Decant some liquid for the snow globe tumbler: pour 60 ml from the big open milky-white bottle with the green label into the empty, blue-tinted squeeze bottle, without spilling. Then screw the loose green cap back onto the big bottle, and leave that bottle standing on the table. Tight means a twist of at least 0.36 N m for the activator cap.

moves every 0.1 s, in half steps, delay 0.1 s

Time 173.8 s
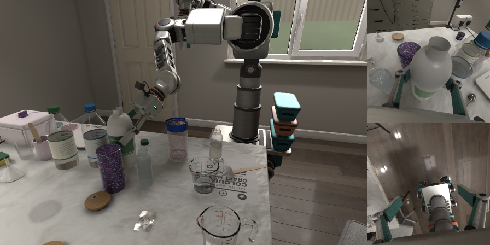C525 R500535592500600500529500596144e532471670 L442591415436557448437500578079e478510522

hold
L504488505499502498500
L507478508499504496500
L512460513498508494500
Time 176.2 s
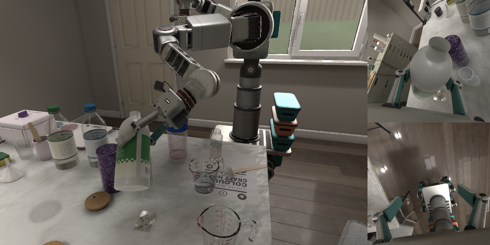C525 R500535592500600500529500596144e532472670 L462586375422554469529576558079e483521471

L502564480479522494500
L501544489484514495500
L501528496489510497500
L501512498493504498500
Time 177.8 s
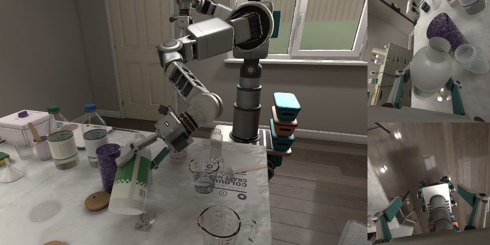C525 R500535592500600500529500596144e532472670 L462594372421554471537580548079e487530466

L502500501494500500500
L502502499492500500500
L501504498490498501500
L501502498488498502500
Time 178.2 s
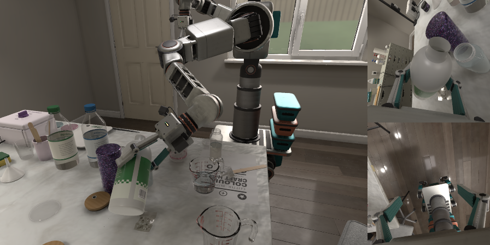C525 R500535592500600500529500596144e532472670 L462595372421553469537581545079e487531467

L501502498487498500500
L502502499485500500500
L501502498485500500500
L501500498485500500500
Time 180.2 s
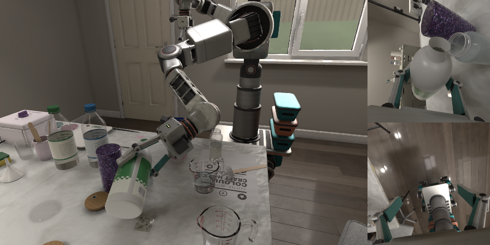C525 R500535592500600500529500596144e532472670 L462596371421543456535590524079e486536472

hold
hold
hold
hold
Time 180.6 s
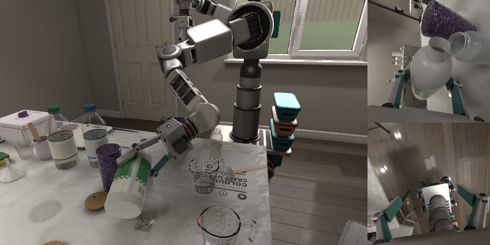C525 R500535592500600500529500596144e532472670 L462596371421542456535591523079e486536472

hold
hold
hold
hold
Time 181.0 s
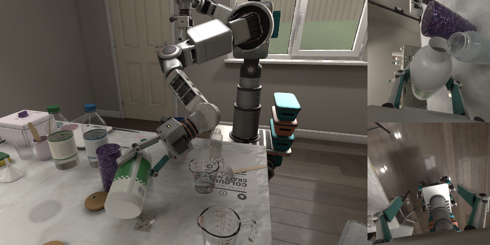C525 R500535592500600500529500596144e532472670 L462596371421542456535591523079e486536472

L502494501496500499500
L502492499492500500500
L502490499490500501500
L500490500492500500500
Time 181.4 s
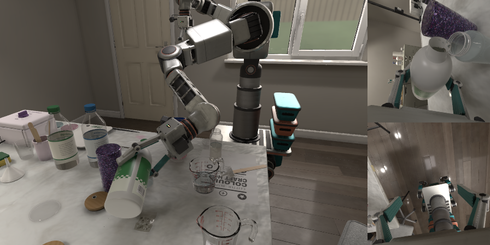C525 R500535592500600500529500596144e532472670 L462595370420540455535592520079e486537473

L501492502494500500500
hold
hold
hold
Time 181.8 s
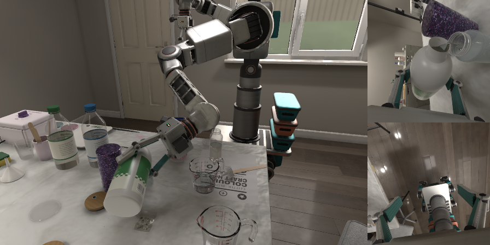C525 R500535592500600500529500596144e532472670 L462595370421540454535592519079e486537473

hold
hold
hold
L502494501496500501500
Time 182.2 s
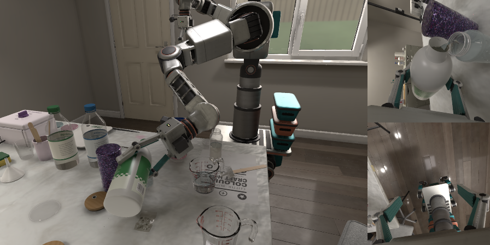C525 R500535592500600500529500596144e532472670 L462595370421540454535592519079e486537473

L502492499
L502492501494500500500
L501492502494500500500
hold
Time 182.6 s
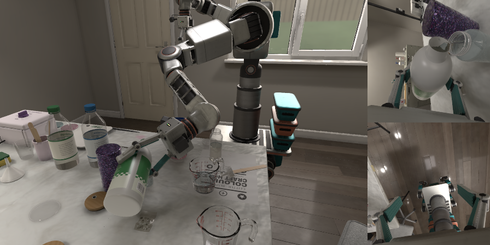C525 R500535592500600500529500596144e532472670 L462594370421539453535592517079e486537474

hold
hold
hold
hold
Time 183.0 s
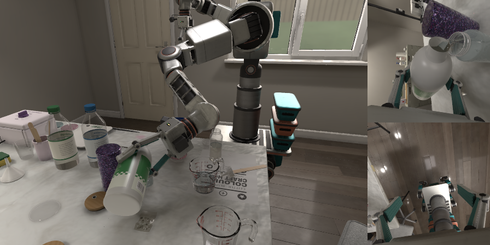C525 R500535592500600500529500596144e532472670 L462594371421539453535592517079e486537474

hold
hold
hold
hold
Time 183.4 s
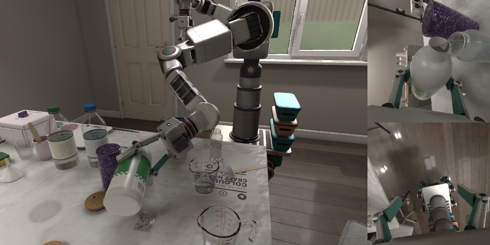C525 R500535592500600500529500596144e532472670 L462594371421539453535592517079e486537474

hold
hold
hold
hold
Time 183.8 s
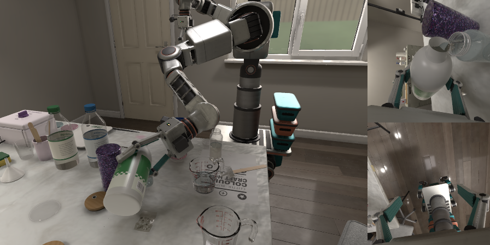C525 R500535592500600500529500596144e532472670 L462594371421539453535592517079e486537474

hold
hold
L502494499496500501500
hold
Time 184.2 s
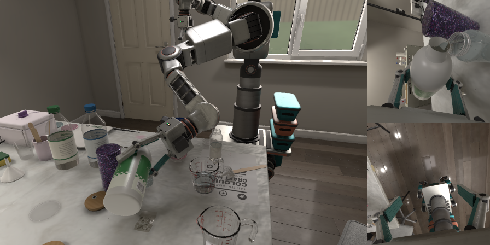C525 R500535592500600500529500596144e532472670 L462594370421538453535592516079e486537474

hold
L501494502
hold
hold
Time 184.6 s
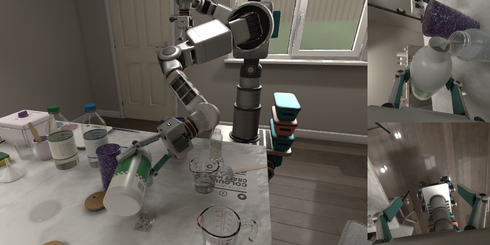C525 R500535592500600500529500596144e532472670 L462594370420538453535592516079e486537474

hold
hold
hold
hold
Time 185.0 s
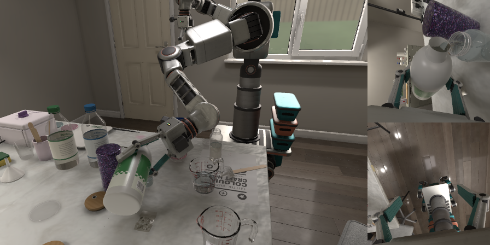C525 R500535592500600500529500596144e532472670 L462594370420538453535592516079e486537474

hold
hold
hold
hold
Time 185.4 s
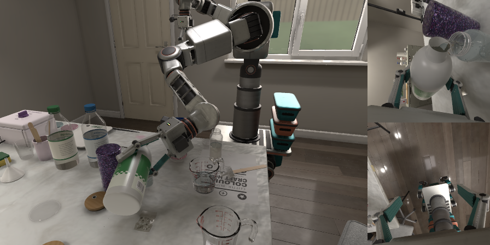C525 R500535592500600500529500596144e532472670 L462594370420538453535592516079e486537474

hold
hold
hold
hold
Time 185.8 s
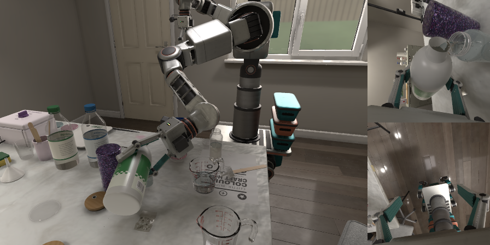C525 R500535592500600500529500596144e532472670 L462594370420538453535592516079e486537474

hold
L502498501500500500500
L502500501502500499500e500490494
L502504501506500500500e501488489
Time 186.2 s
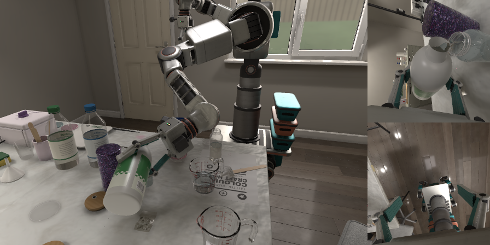C525 R500535592500600500529500596144e532471670 L462594370421539453535592517079e486537474

L501506502510500499500e502488487
L501508504516500499500
L499506504516500499500
L501502504516500499500
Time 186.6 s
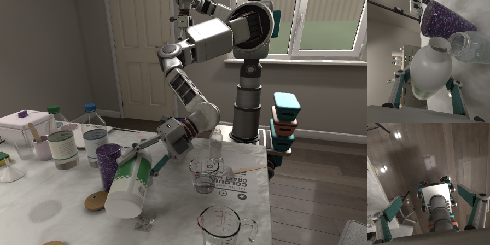C525 R500535592500600500529500596144e532471670 L462596371421543457535590526079e486535471

L503498503515500500500
L503492503515500500500
L501490504513500500500
L501488504510500499500
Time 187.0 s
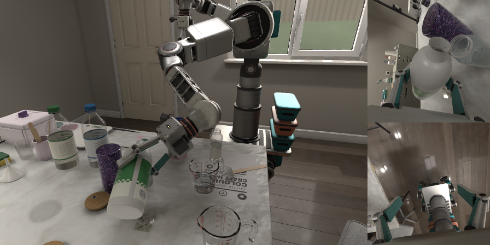C525 R500535592500600500529500596144e532471670 L463596371421548462536587535079e486533469

L501488504508500500500
L501490504506500500500
L501492502506500500500
L501492502
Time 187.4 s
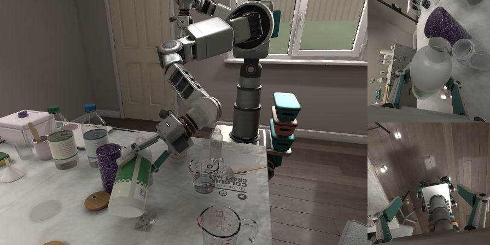C525 R500535592500600500529500596144e532471670 L463595372421551465536584541079e486531468

hold
hold
L501496502
hold
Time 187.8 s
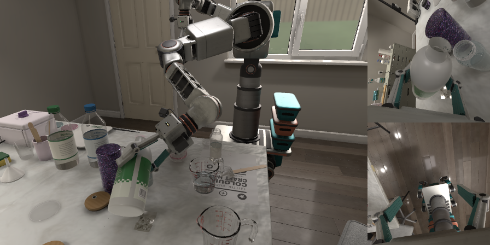C525 R500535592500600500529500596144e532471670 L462595372421551465536584541079e486531468

hold
L500498500496500501500
L502498499494500500500
L502500499490500501500
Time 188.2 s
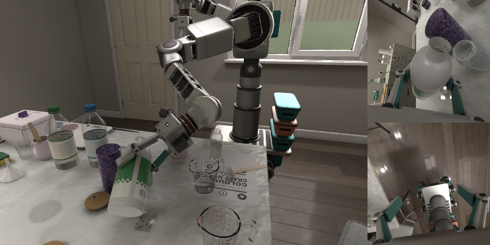C525 R500535592500600500529500596144e532471670 L462595372421550465536584540079e486531468

L501500498488500502500
L501502498486500502500
L501502498485500500500
L502502499485500500500
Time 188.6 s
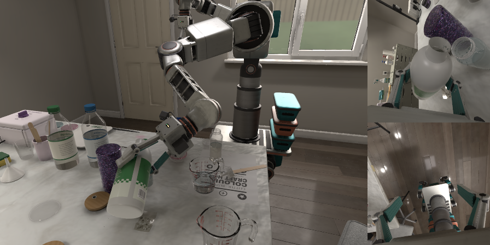C525 R500535592500600500529500596144e532471670 L462596371421547462535587535079e486533469

L502500499485500500500
L501498498486500502500
L499496498486500502500
L500494500485500500500
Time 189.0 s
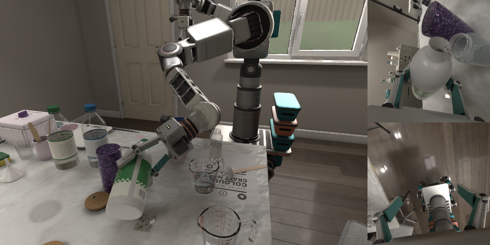C525 R500535592500600500529500596144e532471670 L462597371420544458535590527079e486535470

L500490500485500500500
L502488499485500500500
L502488499485500500500
L502488499488500502500
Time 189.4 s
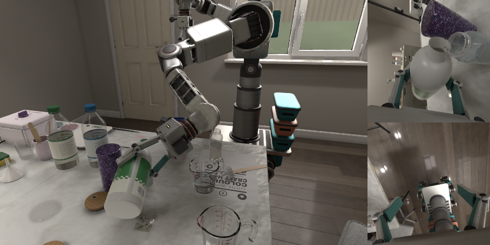C525 R500535592500600500529500596144e532471670 L462596370420541455535591521079e486536472

L502488499488500502500
L500488500490500501500
L501490502492500500500
hold
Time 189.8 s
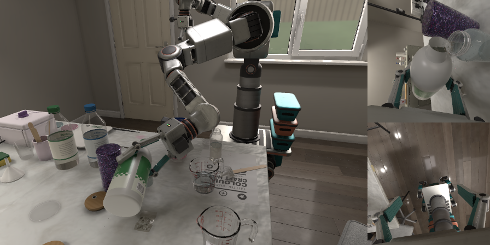C525 R500535592500600500529500596144e532471670 L462595370420538453535592516079e486536473

hold
hold
hold
hold
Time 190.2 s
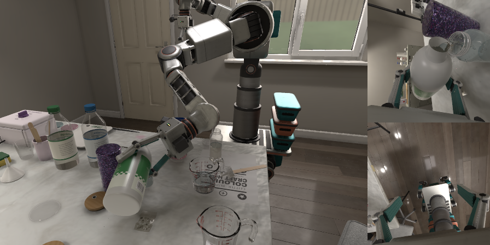C525 R500535592500600500529500596144e532471670 L462594370420538453534593516079e486536474

hold
hold
hold
L502498499500500500500
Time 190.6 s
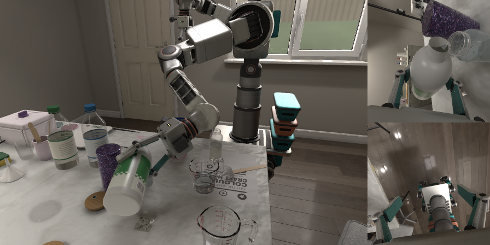C525 R500535592500600500529500596144e532471670 L462594370420538453534593516079e486536474

L502502501504500501500
L501506502510500499500
L501508504515500500500
L501508504516500499500
